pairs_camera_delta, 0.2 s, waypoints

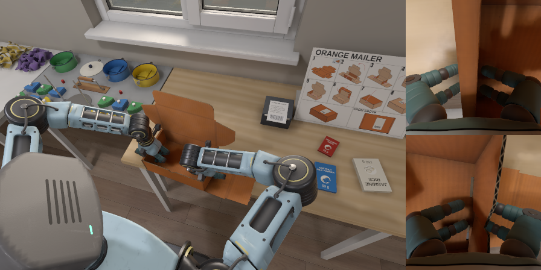R 39 145 900, 33 35 88, 92 8 -38, 24, tips 19 -20 110, 19 20 110, -19 20 110, -19 -17 107. L -195 93 956, 8 55 83, 92 27 -27, 28, tips 19 18 109, 19 -26 112, -19 -26 112, -19 18 108. Base. Camera 821, -7 -58 -81

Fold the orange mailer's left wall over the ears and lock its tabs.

R: position x=-2 y=-10 z=-14 rotation rx=-0.5 ry=-0.5 rz=+2.2 grip=+34 thumb thumb_x=+0 thumb_y=-16 thumb_z=+9 index index_x=+0 index_y=+18 index_z=+10 middle middle_x=+0 middle_y=+19 middle_z=+11 ring ring_x=+0 ring_y=-23 ring_z=+12 | L: position x=-1 y=-2 z=-6 rotation rx=-0.4 ry=+0.4 rz=-0.7 grip=+42 thumb thumb_x=+0 thumb_y=+24 thumb_z=+20 index index_x=+0 index_y=-16 index_z=+17 middle middle_x=+0 middle_y=-17 middle_z=+18 ring ring_x=+0 ring_y=+25 ring_z=+21 | base forward=-1 left=+0 turn_left=+0.0
